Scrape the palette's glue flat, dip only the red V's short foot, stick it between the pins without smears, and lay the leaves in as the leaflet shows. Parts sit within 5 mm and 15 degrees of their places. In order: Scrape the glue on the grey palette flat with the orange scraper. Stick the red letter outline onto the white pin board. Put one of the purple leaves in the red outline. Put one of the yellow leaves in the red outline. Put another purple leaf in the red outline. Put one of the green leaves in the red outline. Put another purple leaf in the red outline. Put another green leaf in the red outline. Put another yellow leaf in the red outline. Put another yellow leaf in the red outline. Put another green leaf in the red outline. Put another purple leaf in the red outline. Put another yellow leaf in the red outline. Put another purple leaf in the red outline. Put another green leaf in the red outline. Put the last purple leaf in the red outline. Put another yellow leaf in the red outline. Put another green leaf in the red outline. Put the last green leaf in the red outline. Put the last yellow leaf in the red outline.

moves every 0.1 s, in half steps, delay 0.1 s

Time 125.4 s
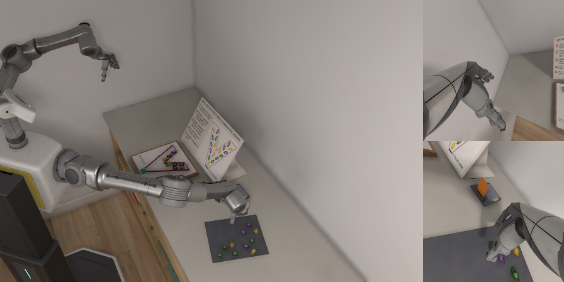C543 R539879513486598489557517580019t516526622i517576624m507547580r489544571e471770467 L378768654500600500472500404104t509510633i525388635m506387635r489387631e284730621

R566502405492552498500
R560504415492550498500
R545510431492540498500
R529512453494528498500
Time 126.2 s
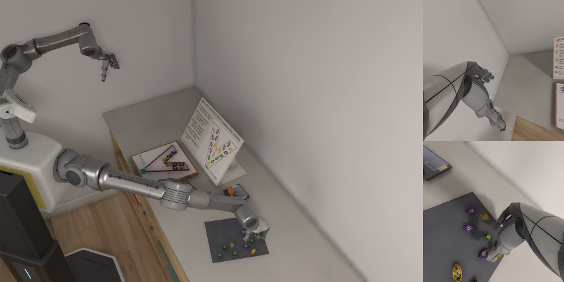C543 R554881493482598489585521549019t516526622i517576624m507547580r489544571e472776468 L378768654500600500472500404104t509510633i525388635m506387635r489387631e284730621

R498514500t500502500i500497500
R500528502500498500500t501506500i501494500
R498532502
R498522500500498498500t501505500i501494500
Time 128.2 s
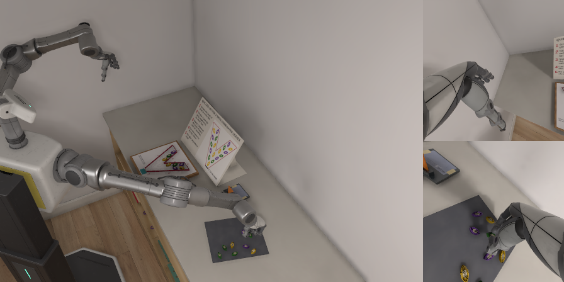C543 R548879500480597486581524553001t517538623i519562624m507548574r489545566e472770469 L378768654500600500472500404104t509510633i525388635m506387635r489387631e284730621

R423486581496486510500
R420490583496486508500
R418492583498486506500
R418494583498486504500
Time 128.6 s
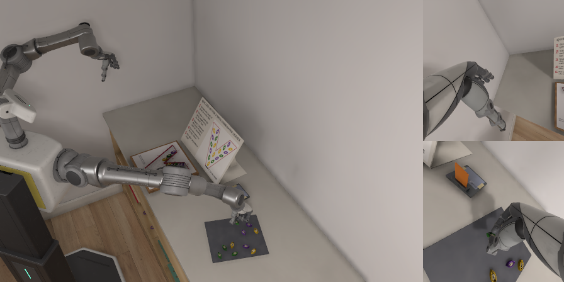C543 R532877516477595480574530560001t517538623i519562624m507548574r489545566e472761473 L378768654500600500472500404104t509510633i525388635m506387635r489387631e284730621

R416496582500486504500
R418496583500486502500
R418494583500486502500
R418494583502486500500
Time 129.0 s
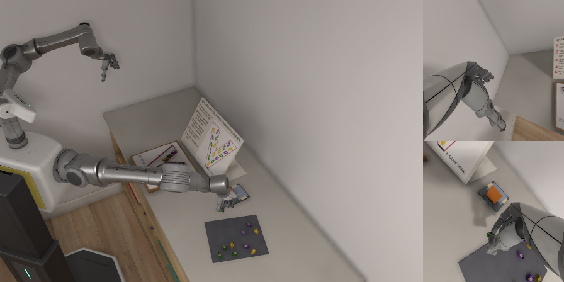C543 R515877533478595477567532567001t517538623i519562624m507548574r489545566e472760474 L378768654500600500472500404104t509510633i525388635m506387635r489387631e284730621

R416494582504486500500
R417496578504486500500
R419496581504486498500
R419496581506486498500
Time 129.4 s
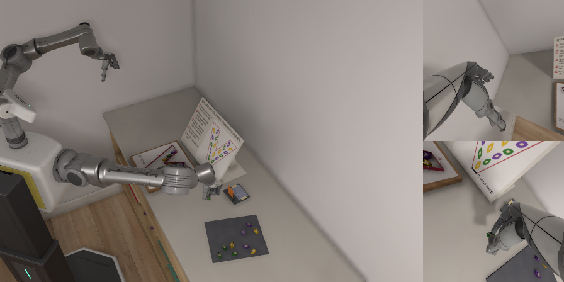C543 R498876550481595476560530574001t517538623i519562624m507548574r489545566e473766475 L378768654500600500472500404104t509510633i525388635m506387635r489387631e284730621

R419494581506488496500e508554514
R419494579508488496500e508556520
R419494579508486496500
R417492580510486494500
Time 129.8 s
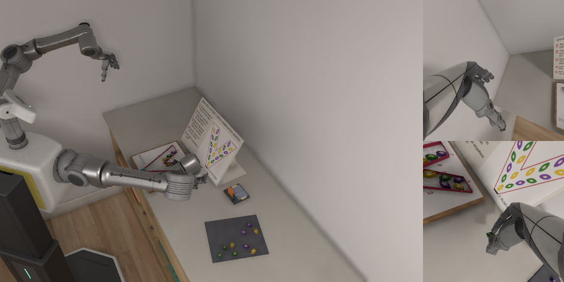C543 R481875567486597480554525581001t517538623i519562624m507548574r489545566e475777478 L378767654500600500472500404104t509510633i525388635m506387635r489387631e284730621

R417496578510488494500
R419494579512486494500
R419496579514486492500
R419496577516488492500
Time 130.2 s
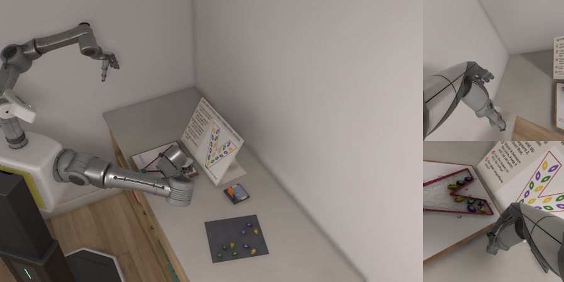C543 R465874584493599487547515587001t517538623i519562624m507548574r489545566e474793485 L378768654500600500472500404104t509510633i525388635m506387635r489387631e284730621

R419500575516488492500
R425502571516488492500
R441510553514492494500e481562540
R459516535512494496500
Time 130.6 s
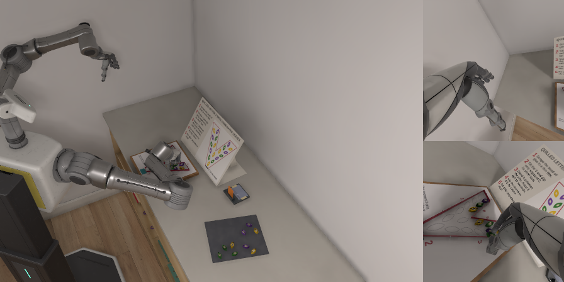C543 R450876599498600497541504591001t517538623i519562624m507548574r489545566e471808494 L378768654500600500472500404104t509510633i525388635m506387635r489387631e284730621

R480512516
hold
hold
hold
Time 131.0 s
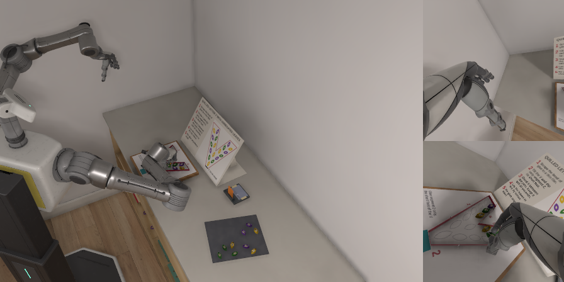C543 R448877601499600500539501592001t517538623i519562624m507548574r489545566e469812495 L378768654500600500472500404104t509510633i525388635m506387635r489387631e284730621

R498502498502500498500
R498510498502498498500
R496516498
R498518498
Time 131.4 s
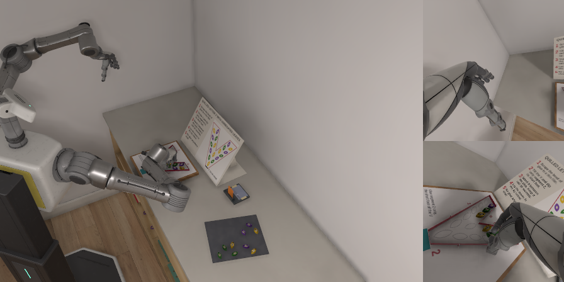C543 R447879601500600501538499592001t517538623i519562624m507548574r489545566e469813495 L378768654500600500472500404104t509510633i525388635m506387635r489387631e284730621

R498516498
R498510498
hold
hold
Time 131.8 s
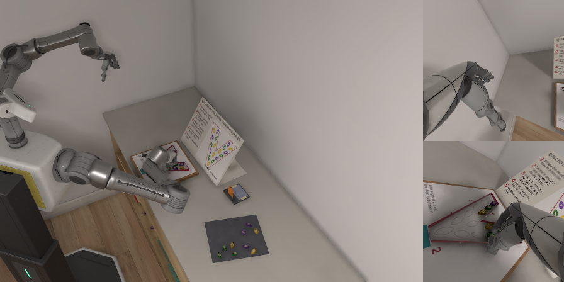C543 R447882601500600501538500592001t517538623i519562624m507548574r489545566e468815495 L378768654500600500472500404104t509510633i525388635m506387635r489387631e284730621

hold
R498496500t500502499i500499499
R498494500t500501500i500499500
R498490500t500499500i500501500
R498486498
R498478498t500498500i500502500
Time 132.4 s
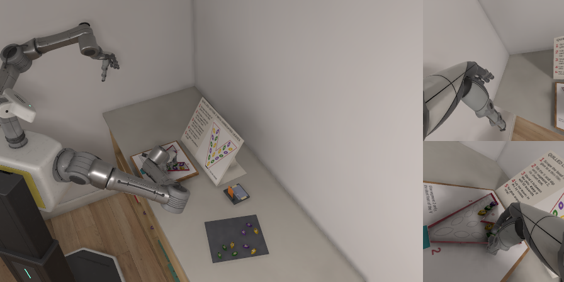C543 R447881601500600501539499592002t517537623i519563624m507548574r489545566e468814495 L378768654500600500472500404104t509510633i525388635m506387635r489387631e284730621

R500470496500502500500t500498500i500502500
R514474480500514500500t499495500i499505500m500500502r500499502
R529484459498530500500t499493500i499508500m500499504r500499504
R547494437496548500500t498491499i498510499m500499505r500499504
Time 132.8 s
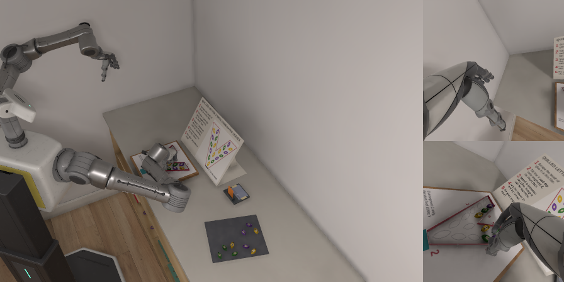C543 R450877599500600501545500589007t517534623i519567624m507548575r489544567e469811491 L378768654500600500472500404104t509510633i525388635m506387635r489387631e284730621

R561500421496560502500r500500503e499490458
R570504413496566502500i499504500m500500502r500500502e499488456
R572506413496566502500t500499500e499486458
R572506413496566502500
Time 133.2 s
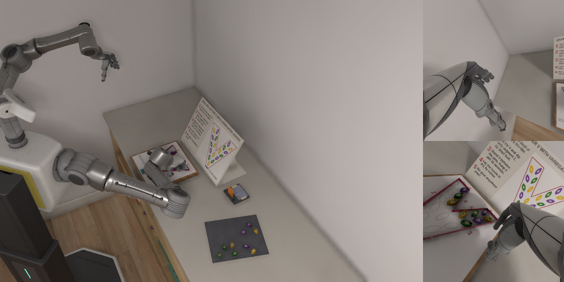C543 R463877583497600499578503563019t516526622i517575624m507547579r489544571e469808481 L378768654500600500472500404104t509510633i525388635m506387635r489387631e284730621

R572506411496566502500m500500501
R572506409496566502500
R572506409496564502500
R570504409498564502500e497484472
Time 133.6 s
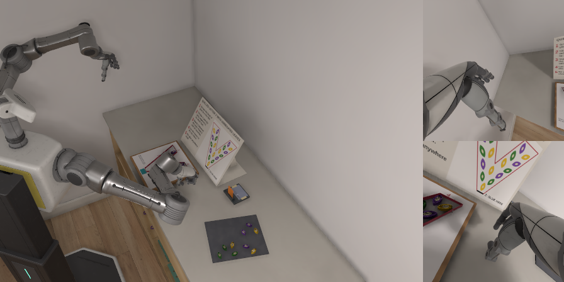C543 R478878565494600499598506521019t516526622i517576624m507547580r489544571e468805472 L378768654500600500472500404104t509510633i525388635m506387635r489387631e284730621

R572502409498564502500
R572502409498564504500
R572504409498564504500
R570502409500564502500
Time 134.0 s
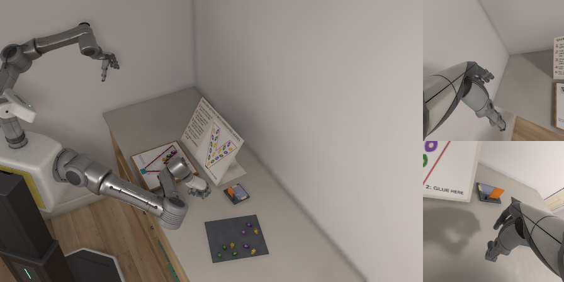C543 R494880547491600502597510476019t516526622i517576624m507547580r489544571e467802465 L378768654500600500472500404104t509510633i525388635m506387635r489387631e284730621

R570500409500564502500
R570500407500562504500e494496484
R572500409502562504500e496498488
R572500409502562502500e496502492
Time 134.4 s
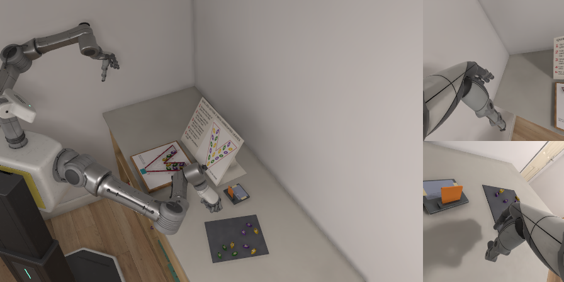C543 R509880529490599508576513437019t516526622i517576624m507547580r489544571e466800460 L378767654500600500472500404104t509510633i525388635m506387635r489387631e284730621

R570500409502562502500e496508496
R568498409502560500500e498508502
R568496409502560500500
R570496409502560500500
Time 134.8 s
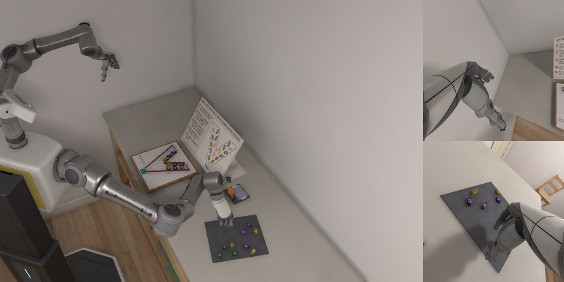C543 R524880511493599514542516411019t516526622i517576624m507547580r489544571e465801459 L378767654500600500472500404104t509510633i525388635m506387635r489387631e284730621

R568498409504560500500
R566498411504558498500
R562498417504554498500
R547500435502542498500
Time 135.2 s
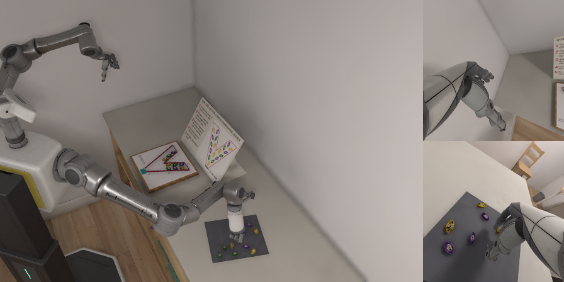C543 R540880493499598520501520402019t516526622i517576624m507547580r489544571e466804464 L378768654500600500472500404104t509510633i525388635m506387635r489387631e284730621

R531504455500528498500
R514502474498514498500
hold
hold
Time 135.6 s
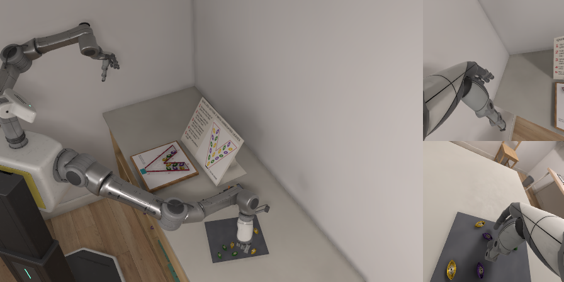C543 R546881485502598521484521404019t516526622i517576624m507547580r489544571e467805469 L378768654500600500472500404104t509510633i525388635m506387635r489387631e284730621

R496498500500500498500
hold
R498500498t500502500i500498500
R498514498500496500500t501505500i501495500
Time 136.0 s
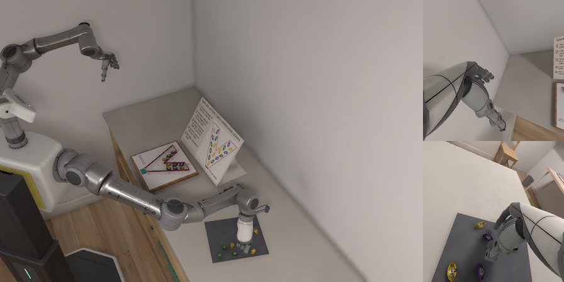C543 R546881486503598520484521403019t516526622i517575624m507547580r489544571e467806469 L378768654500600500472500404104t509510633i525388635m506387635r489387631e284730621

R496530498500492498500i501495500
R496532500t501505500i501495500
R496522498500496498500t501505500i501495500
R496510498t501505500i500495500
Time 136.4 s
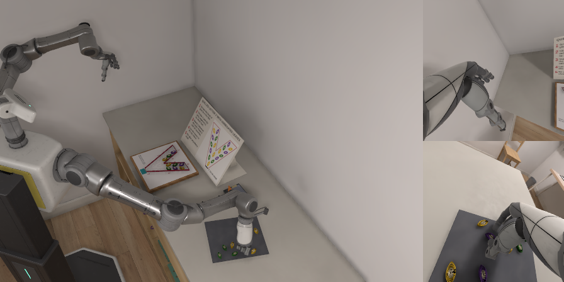C543 R546887486503598521488521403010t517532622i518570624m507547580r489544571e466809470 L378768654500600500472500404104t509510633i525388635m506387635r489387631e284730621

Rt501505500i500495500
Rt501505500i500495500
Rt501505500i501495500
Rt500501500i500499499
